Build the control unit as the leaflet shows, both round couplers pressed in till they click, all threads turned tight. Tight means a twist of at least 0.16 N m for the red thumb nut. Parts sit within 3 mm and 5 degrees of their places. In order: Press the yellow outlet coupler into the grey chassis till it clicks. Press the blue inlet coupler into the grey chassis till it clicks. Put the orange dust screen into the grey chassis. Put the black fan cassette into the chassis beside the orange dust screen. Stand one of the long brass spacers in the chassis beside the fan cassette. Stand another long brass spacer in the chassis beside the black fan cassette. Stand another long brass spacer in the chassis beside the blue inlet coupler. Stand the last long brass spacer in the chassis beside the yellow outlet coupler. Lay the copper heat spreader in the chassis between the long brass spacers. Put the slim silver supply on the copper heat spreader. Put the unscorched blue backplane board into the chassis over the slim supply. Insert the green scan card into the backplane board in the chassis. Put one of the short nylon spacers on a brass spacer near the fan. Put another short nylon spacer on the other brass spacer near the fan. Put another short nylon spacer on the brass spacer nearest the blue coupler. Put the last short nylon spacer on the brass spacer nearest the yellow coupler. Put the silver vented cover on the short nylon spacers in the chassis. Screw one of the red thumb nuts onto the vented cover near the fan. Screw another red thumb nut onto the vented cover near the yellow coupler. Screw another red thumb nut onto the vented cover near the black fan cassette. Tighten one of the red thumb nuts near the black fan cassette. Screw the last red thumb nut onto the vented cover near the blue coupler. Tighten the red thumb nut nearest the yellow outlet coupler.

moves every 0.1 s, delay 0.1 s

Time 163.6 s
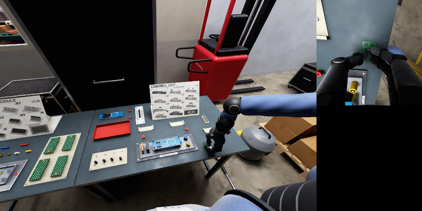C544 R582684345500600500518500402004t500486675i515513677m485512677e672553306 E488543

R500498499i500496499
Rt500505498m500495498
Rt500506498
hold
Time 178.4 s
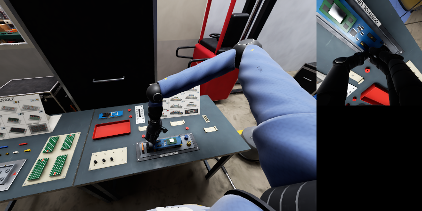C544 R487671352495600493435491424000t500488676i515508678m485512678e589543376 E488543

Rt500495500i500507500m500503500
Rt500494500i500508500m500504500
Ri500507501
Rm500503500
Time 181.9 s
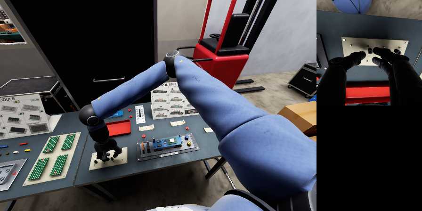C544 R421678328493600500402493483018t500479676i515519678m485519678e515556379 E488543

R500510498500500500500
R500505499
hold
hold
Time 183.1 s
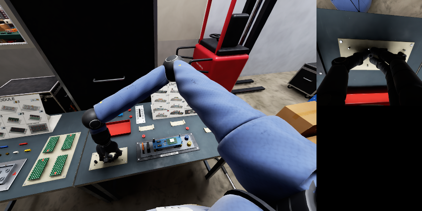C544 R421683328493600499402493483003t500486676i515512678m485511678e515560379 E488543

Rt500503499i500498499m500498499
Rt500505498i500497498m500498498
Rt500505498
Rt500505498i500496498m500498499
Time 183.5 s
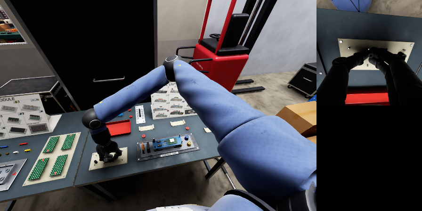C544 R421683328493600499402493483000t500487676i515511678m485508677e515560379 E488543

Rt500502499i500496499m500500501
hold
Rm500499500
R499498499
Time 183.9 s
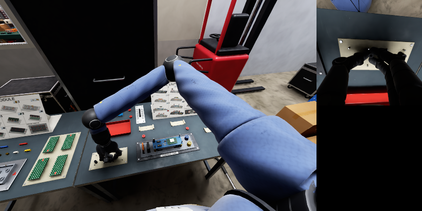C544 R421683328493600499402493483000t500487676i515511678m485509678e515560379 E488543

R499494499e501493501
R500488499
R502480499500501500500
R506474500500502500500
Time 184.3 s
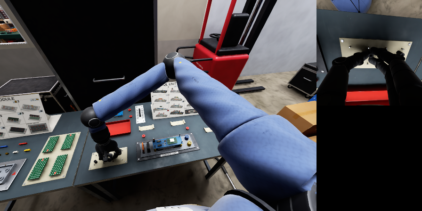C544 R421679328493600499402493483000t500487676i515511678m485508678e514557379 E488543

R522469503500507500500
R539469506500512500500
R553473509500515500500e553481509
R560479510500517499500t500504499i500496498e559483508
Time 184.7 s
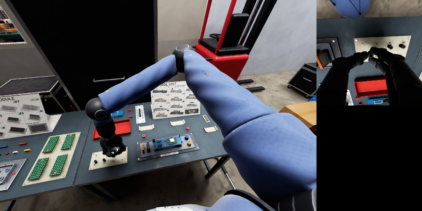C544 R433667330493600501400493496000t500487676i515511678m485508678e525550381 E488543

R561483510499518499500e563487505
R562484510499518499500i500495498e567489502
R561483510500518499500t500504498m500499499e568490499
R561483511500518499500e569484495
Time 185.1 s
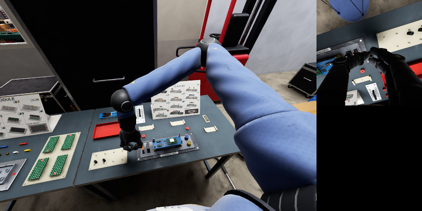C544 R459660334493600502403492521000t500487676i515511678m485508678e550543383 E488543

R557486509500517499500e560469491
R552488508500516499500e557470489
R542496507500513499500e551487490
R532504505499510499500e539503491
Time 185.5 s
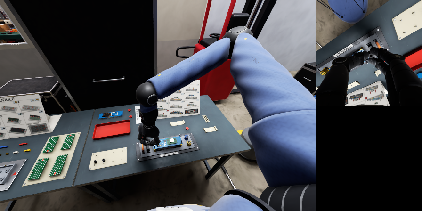C544 R484655338493600504411492546000t500488676i515511678m485508677e580533378 E488543

R519508503499506499500t500503499m500499500
R508508501i500496499m500500501
R501505499
hold
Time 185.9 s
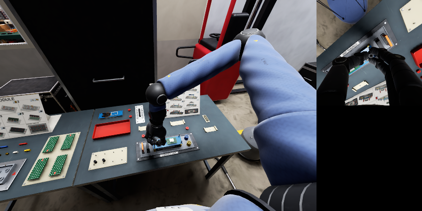C544 R489657339494600503414493550000t500487676i515511678m485509678e586534376 E488543

hold
hold
R499504499501500500500
R499508499502500501500
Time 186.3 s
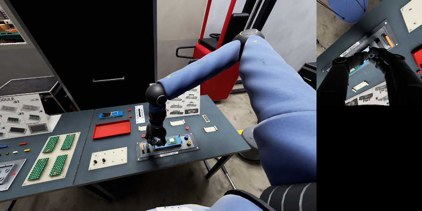C544 R489658339494600504414493550000t500487676i515511678m485509678e586535377 E488543

R499509498
R499507498
R499509498
R499513499
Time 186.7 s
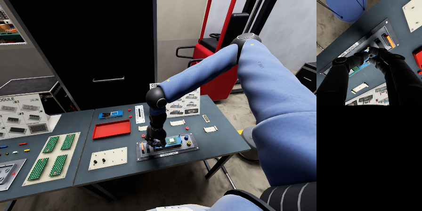C544 R489662339493600505414492550000t500487676i515511678m485509678e585538377 E488543

R499516499e503512501
R499517499
R499513499
R500509498t500502499i500495498
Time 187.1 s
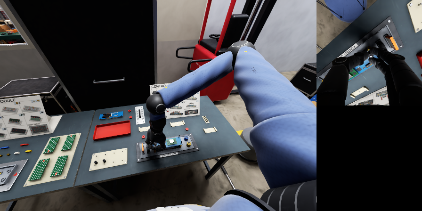C544 R489672339493600505414492550000t500487676i515511678m485509678e585545378 E488543

hold
R499500499
Rt500503499i500496498
hold
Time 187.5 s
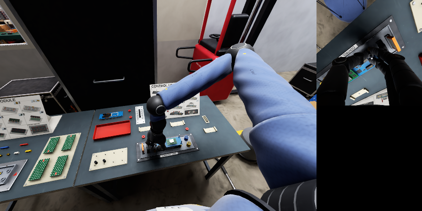C544 R489673339493600505414491550000t500487676i515511678m485509678e585547378 E488543

Rt500502500i500497499
Rt500501500i500499500
Rt500499500i500501500m500501500
Rt500498500i500502500m500503500
Rt500496500i500503500m500504500
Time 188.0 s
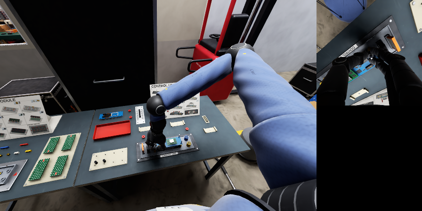C544 R489673339493600505414491550002t500486677i515512678m485509678e585547378 E488543

Rt500496500i500504500m500505500
Rt500498500
hold
Rm500504500
Ri500501500m500503500
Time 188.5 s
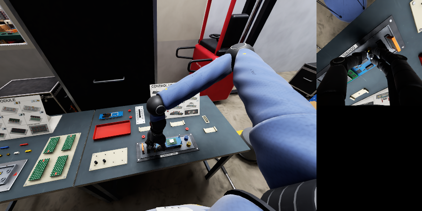C544 R489673339493600505414491550010t500482677i515516678m485514678e585547378 E488543

hold
hold
R499491498
R499483498
R499474499
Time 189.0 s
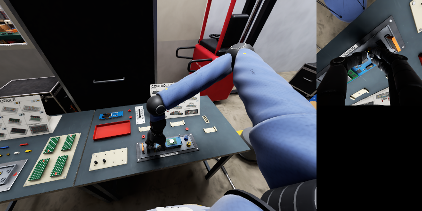C544 R489672339493600505414491550012t500482677i515516678m485517678e585547378 E488543

R495469498t500497500i500503500m500503500
R479470495500497500500e484476502
R460476491499493499500t500497500e461480507
R445490489499490499500e443493509
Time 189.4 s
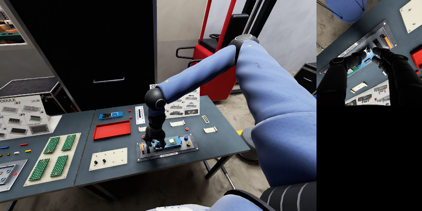C544 R485661339492600505413491549016t500480677i515518678m485519678e582538378 E488543

R438502489500489499500e437504509
R437508487500488500500e436509506
R437508487500488500500e435510502
R438509487500488500500e440511500
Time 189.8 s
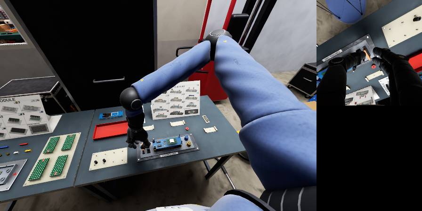C544 R462659335493600503406493535018t500479677i515519678m485520678e554536382 E488543

R437509486500488500500e441512497
R437509487500488501500e442511493
R437509487500488501500e443511490
R440510488500489501500e446511488
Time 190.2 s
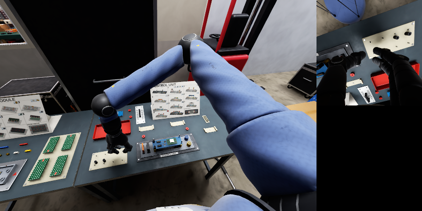C544 R436663330494600501402494518018t500479677i515519678m485520678e527540381 E488543

R448512489500490500500
R459514492501492501500
R472516494501495501500
R485515496
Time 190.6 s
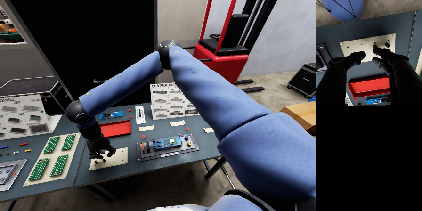C544 R414669326494600500400494503018t500479677i515519678m485520678e506544376 E488543

R494511498500499501500
R499505500
hold
hold
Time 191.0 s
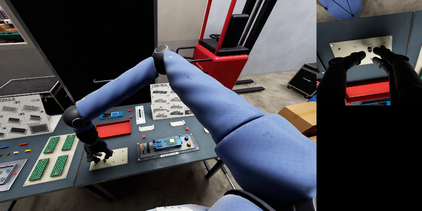C544 R410674326494600500400494501018t500479677i515519678m485520678e502549375 E488543

hold
R499506498
R499513498
R499518498e497512499
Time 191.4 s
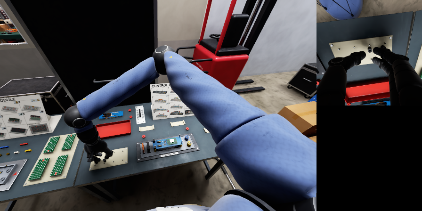C544 R410675326493600500400493501018t500479677i515519678m485520678e502549375 E488543

R500517499
R500515499
R500511499
hold
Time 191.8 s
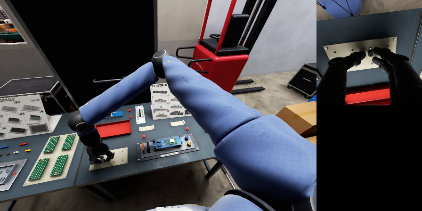C544 R410682326493600500400493501018t500479677i515519678m485520678e501554375 E488543

R500501499
hold
Rt500505500i500495500m500495500
hold
Rt500505500i500495500m500494500
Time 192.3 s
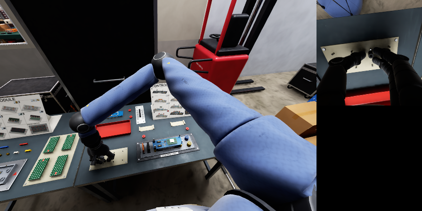C544 R410683326493600500400493501016t500480677i515519678m485519678e501555375 E488543

Rt500505500i500494500m500494500
Rt500505500i500495500m500494500
Rt500505500i500494500m500494500
Rt500501499i500498499m500498499
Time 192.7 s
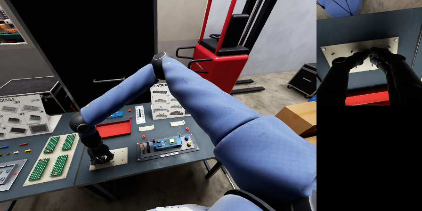C544 R410683326493600500400493501003t500486677i515512679m485512679e501555375 E488543

Rt500503498i500496498m500497498
Rt500505498m500497498
Rt500505498i500496498m500496498
hold
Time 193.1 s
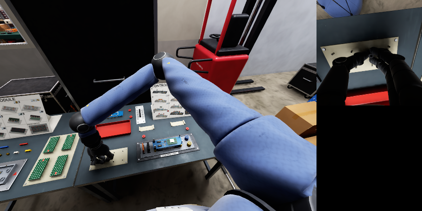C544 R410683326493600500400493501001t500488676i515511678m485511678e501555375 E488543

Ri500496499
Ri500496499
hold
hold
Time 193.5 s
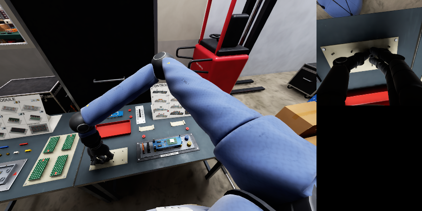C544 R410683326493600500400493501000t500489676i515511678m485510678e501555375 E488543

hold
R500494499
R500487499
R502479499
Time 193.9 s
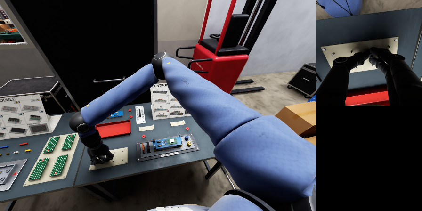C544 R410683326493600500400493501000t500489676i515510678m485510677e502555375 E488543

R507474501500499500500
R524472506500497499500e524475508
R542473512500496499500
R554479515500496500500
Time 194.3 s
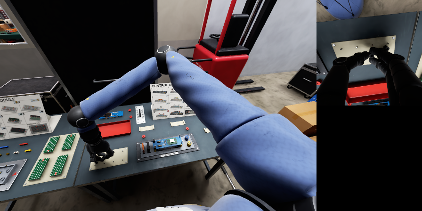C544 R414673327493600500400493499000t500489676i515510678m485510677e507547377 E488543

R561486517500496500500e564488514
R563489518500495499500e567486512
R563490517500494499500e568487508
R562491516499495499500e569489504
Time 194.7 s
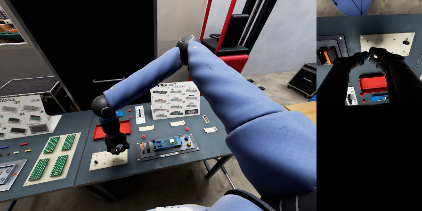C544 R438667333493600500401493493000t500489676i515509678m485510677e532540381 E488543

R562491517499495499500e571489500
R561489518500495499500e574489497
R562490517500495499500e574491492
R562490517500495499500e576490488
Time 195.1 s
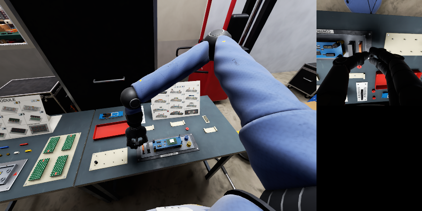C544 R465663340493600500401493485000t500489676i515509678m485510677e561535381 E488543

R562490517500495499500e576491483
R561489517500495499500e576492479
R561490517500495499500e576494474
R561489518500495499500e576494469
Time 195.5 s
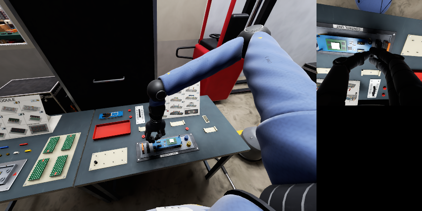C544 R491659347493600499403493478000t500489676i515509678m485510677e593531374 E488543

R561491517500495499500e572496465
R558491516500495499500e567498463
R553494514500496499500e558501464
R542501511500497499500e544506471
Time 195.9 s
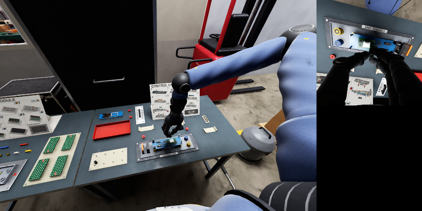C544 R519655355493600499405493470000t500489676i515509678m485510677e628529355 E488543

R531506509500497499500e530508479
R517510505
R507509502
R501505500
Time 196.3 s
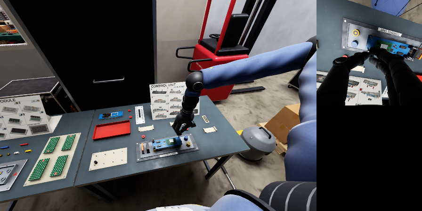C544 R531658359493600498406493467000t500489676i515509678m485510677e636532350 E488543

hold
hold
hold
R498503500
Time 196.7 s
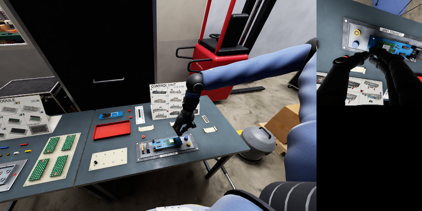C544 R532659359494600498406493467000t500489676i515509678m485510677e636533349 E488543

R498507502
R498508501
R499506500
R499505499
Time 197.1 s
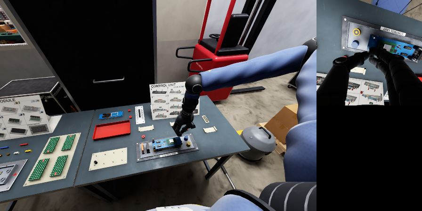C544 R531662360494600498406493467000t500489676i515509678m485510677e635534350 E488543

R499506498
R499510498
R499515499
R499516499
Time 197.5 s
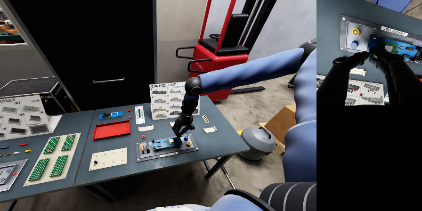C544 R531666360494600498406493467000t500489676i515509678m485510677e634536351 E488543

R499514499e500507501
R500509498
R499504499
R499501498
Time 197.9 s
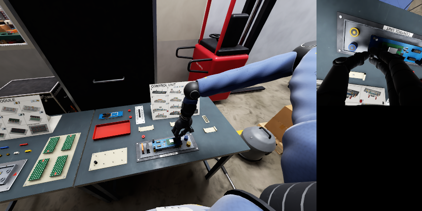C544 R531672360494600498406493467000t500488676i515509678m485510677e633539352 E488543

hold
hold
Rm500497499
Rt500501499i500500499m500499499
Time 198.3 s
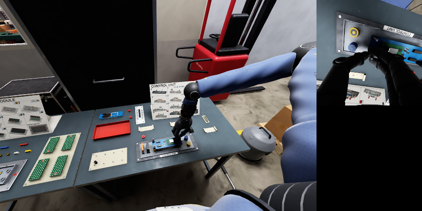C544 R531672360494600498406493467000t500488676i515509678m485510677e633540353 E488543

Rt500497500i500504500m500504500
Rt500494501i500507501m500506501
Rt500494501i500507501m500507501
Ri500506501m500505501
